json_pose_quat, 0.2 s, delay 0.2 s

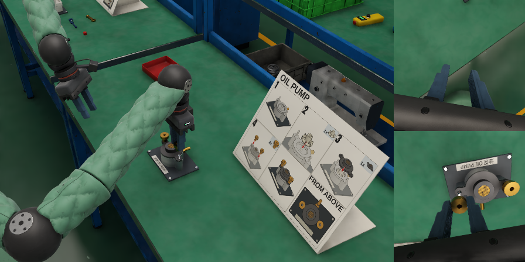R 830 -407 108, 0 0 -100, -21 98 0, 24. L 618 -198 136, 26 -21 -94, -62 -78 0, 32. Camera 535 -1366 966, 27 73 -63, 94 -35 -1
{"right": {"position": [0.830, -0.407, 0.108], "rotation": [0.000, 0.104, -0.995, 0.002], "gripper": 0.024}, "left": {"position": [0.618, -0.198, 0.136], "rotation": [0.056, 0.930, -0.326, 0.161], "gripper": 0.032}}

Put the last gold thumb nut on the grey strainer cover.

{"right": {"position": [0.831, -0.407, 0.091], "gripper": 0.000}}
